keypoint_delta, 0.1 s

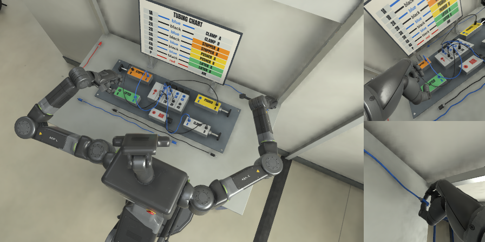R 473 1246 548, 26 95 -19, 62 -2 78, 2, tips 18 34 106, 19 57 108, 6 45 63, -10 43 56, -22 42 51. L -317 1068 585, 15 98 -10, -57 0 -82, 13, tips 18 -27 107, 18 -66 108, 7 -43 74, -10 -40 66, -22 -40 59. Base. Camera 2094, 0 93 36, 100 0 0

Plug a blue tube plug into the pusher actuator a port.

R495495477485504505483504494t500504498i501496498m500499501r500500500l501499501 L500500500502500504497500496t500499500i500500500m500500499r500500500l500500500 B500500500
